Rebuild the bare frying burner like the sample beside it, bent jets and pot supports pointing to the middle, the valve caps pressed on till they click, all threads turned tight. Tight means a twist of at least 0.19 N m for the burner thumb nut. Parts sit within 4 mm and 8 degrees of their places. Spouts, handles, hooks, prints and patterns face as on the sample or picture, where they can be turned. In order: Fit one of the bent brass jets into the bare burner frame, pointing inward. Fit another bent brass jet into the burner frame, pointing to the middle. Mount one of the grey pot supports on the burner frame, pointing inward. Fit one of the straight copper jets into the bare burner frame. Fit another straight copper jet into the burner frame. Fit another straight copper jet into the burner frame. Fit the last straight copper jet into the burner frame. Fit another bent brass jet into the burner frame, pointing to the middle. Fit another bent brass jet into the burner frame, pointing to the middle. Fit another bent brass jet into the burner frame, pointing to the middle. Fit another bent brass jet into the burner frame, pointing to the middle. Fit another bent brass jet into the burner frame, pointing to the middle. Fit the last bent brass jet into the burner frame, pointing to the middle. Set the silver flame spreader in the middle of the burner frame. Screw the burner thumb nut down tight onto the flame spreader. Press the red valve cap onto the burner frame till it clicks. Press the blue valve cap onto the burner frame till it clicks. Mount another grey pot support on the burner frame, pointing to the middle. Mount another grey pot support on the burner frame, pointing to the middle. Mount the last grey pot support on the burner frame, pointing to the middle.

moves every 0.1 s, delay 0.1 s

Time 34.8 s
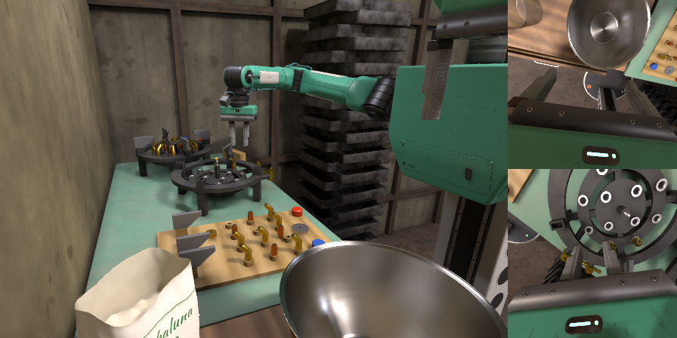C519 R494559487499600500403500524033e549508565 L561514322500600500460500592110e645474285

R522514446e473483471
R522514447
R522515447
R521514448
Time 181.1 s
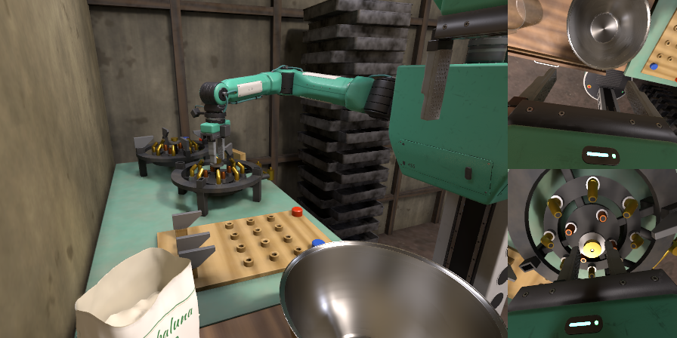C519 R474570486500600499543501590039e538510555 L561514322500600500460500592110e645474285

R541488475500495500509
R546497472500494500500
R548505471500494500500
R548510471500495499500
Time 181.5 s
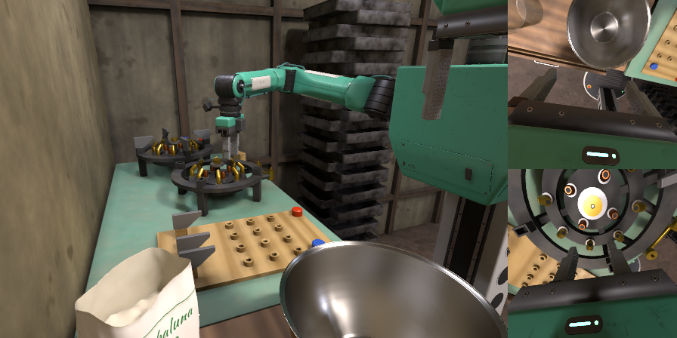C519 R489565477499600499537501593048e539508556 L561514322500600500460500592110e645474285

R547512471500495499500e492496491
R547513471500494499500
R547514472500494500500
R547516472500495500500
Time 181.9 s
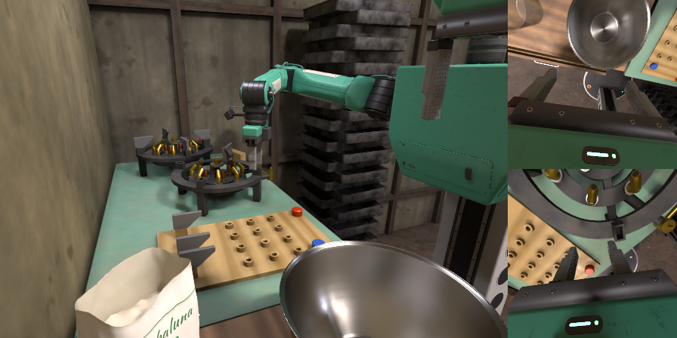C519 R509570464500600500530500595048e536507553 L561514322500600500460500592110e645474285

R545519473499495500500
R544523473499495499500e480499473
R539528476500495499500
R532534480500496500500
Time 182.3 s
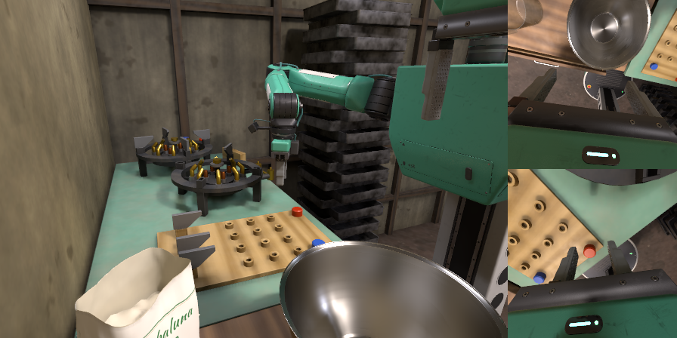C519 R527579453500600500523500597048e529507544 L561514322500600500460500592110e645474285

R522534488499497500500
R511526495
R503516500
hold
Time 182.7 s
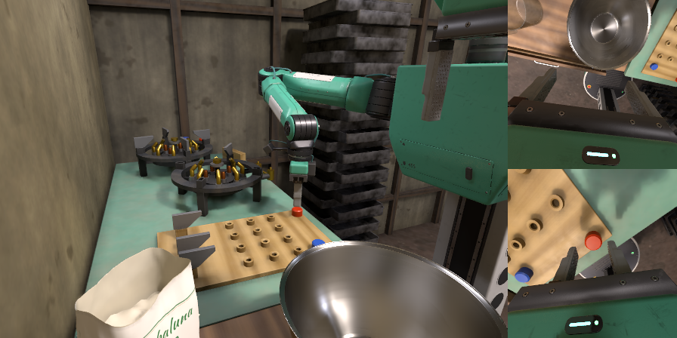C519 R537592447500600500518500598048e523511535 L561514322500600500460500592110e645474285

hold
hold
hold
R501500500
hold
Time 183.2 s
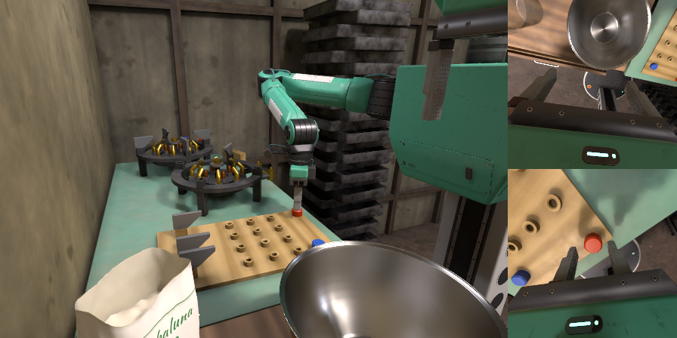C519 R537594447500600499518501598048e523512535 L561514322500600500460500592110e645474285

R501505501
R500510501
R500513501e498504495
R501512500
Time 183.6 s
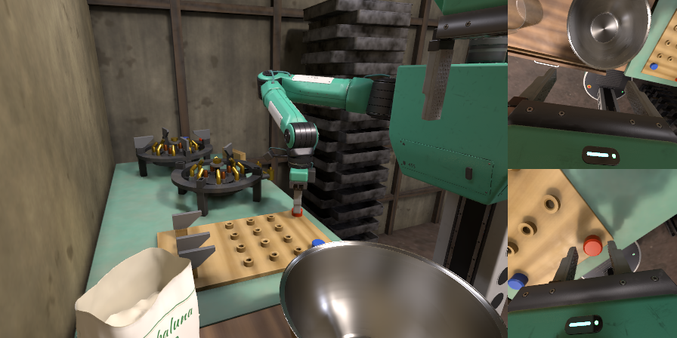C519 R536597447500600500518500598048e522513535 L561514322500600500460500592110e645474285

R501509500501500500500
R501505500
R501503501
hold
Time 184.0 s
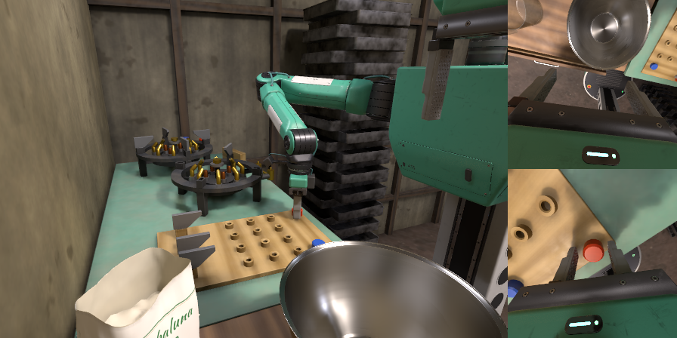C519 R536601447500600500518500598048e521515533 L561514322500600500460500592110e645474285

hold
R501499500499500500460
R501499500499500500460
R501499500500500500460
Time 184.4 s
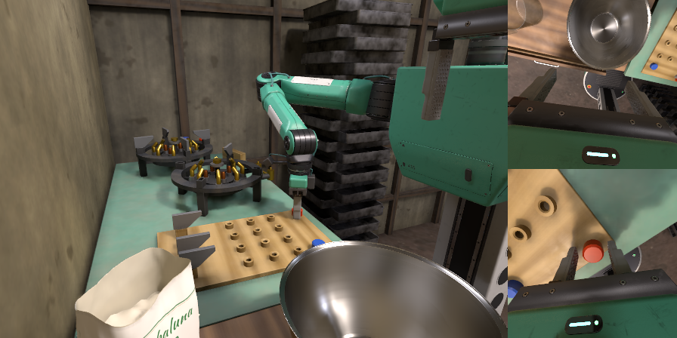C519 R537601447500600500518500598048e521515533 L561514322500600500460500592110e645474285

hold
hold
R501499501500500500461
hold
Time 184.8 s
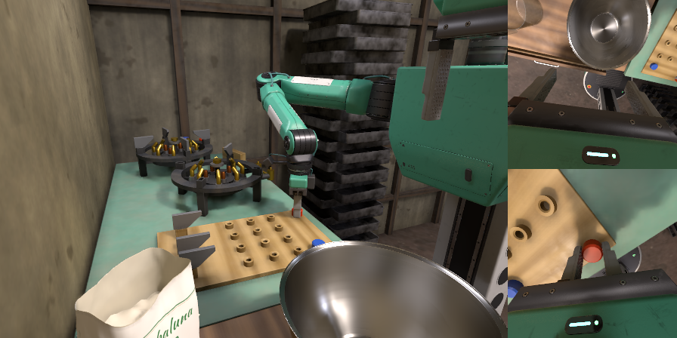C519 R537601447500600500518500598030e521515533 L561514322500600500460500592110e645474285

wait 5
R500500501
hold
hold
R499490505
R497480512
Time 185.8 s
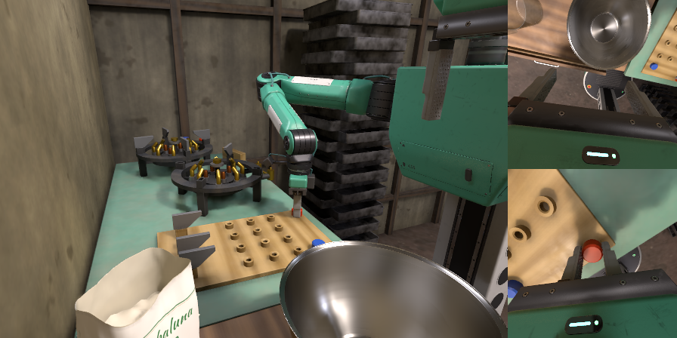C519 R536601447500600500518500598030e522515533 L561514322500600500460500592110e645474285

R493473526
R489471540e533492548
R486472549e542497554
R485475552e547504553
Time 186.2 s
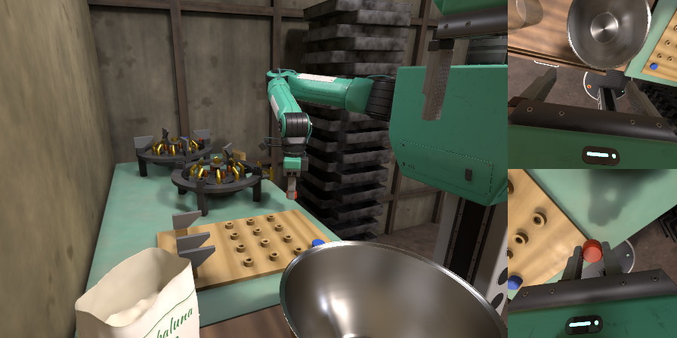C519 R533589460500600499518501598030e531512547 L561514322500600500460500592110e645474285

R485477552
R484478552
R484479553
R485480553
